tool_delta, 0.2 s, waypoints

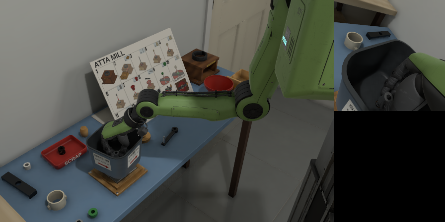R -148 768 777, 0 100 0, -99 0 12, 9, tips 15 32 124, 24 57 126, 6 56 125, -10 42 56. Base. Camera 861, 1 61 79, 100 -2 0

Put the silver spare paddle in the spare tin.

R500500515499500502491t502515495i498492497m500494497r500501500
